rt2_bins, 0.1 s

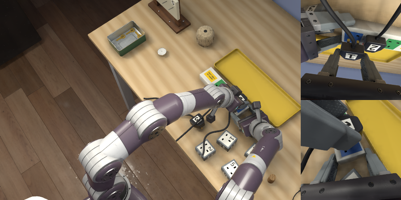R 617 205 23, 15 77 -62, 99 -15 6, 64. L 617 233 95, 60 4 -80, -5 100 1, 49. Camera 151 -188 1293, 14 45 -88, 85 -51 -12

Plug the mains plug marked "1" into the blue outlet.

0 128 128 128 128 128 128 91 128 127 124 128 128 128 150
